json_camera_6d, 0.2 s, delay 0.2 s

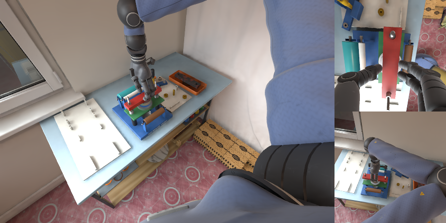R -119 -95 748, -1 66 75, 69 55 -47, 39, tips 0 -32 177, 15 30 179, -15 30 178. Base. Camera 715, 0 -65 -76
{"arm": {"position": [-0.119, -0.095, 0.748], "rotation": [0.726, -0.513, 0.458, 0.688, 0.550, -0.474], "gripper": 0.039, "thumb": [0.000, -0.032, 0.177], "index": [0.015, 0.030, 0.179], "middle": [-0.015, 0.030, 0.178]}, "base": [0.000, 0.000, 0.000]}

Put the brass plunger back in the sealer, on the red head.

{"arm": {"position": [-0.085, -0.154, 0.725], "rotation": [0.757, -0.496, 0.425, 0.653, 0.561, -0.509], "gripper": 0.020, "thumb": [0.000, -0.019, 0.174], "index": [0.015, 0.019, 0.176], "middle": [-0.015, 0.020, 0.176]}, "base": [0.000, 0.000, 0.000]}
